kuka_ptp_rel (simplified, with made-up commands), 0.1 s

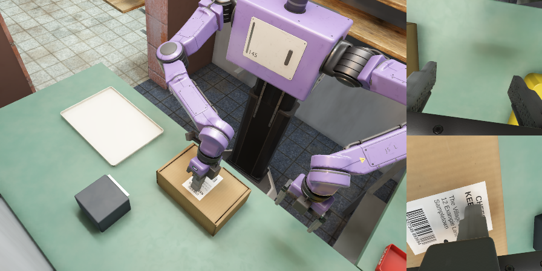R joints 72 4 98 73 -91 -104 15, 556 57 97, 26 -2 -96, 96 -8 26, 0. L joints 134 60 37 106 -48 -86 52, 484 334 183, 0 0 -100, 11 99 0, 94. Torso joints 833. Base. Camera 943 289 886, -54 -33 -77, -62 78 10

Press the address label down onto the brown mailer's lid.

R: PTP_REL {A1 0.02, A2 0.09, A3 -0.01, A4 0.20, A5 0.04, A6 -0.07, A7 0.13}
R: GRIP(1.7)
L: PTP_REL {A1 0.13, A2 0.08, A3 -0.03, A4 0.14, A5 -0.03, A6 -0.06, A7 0.10}
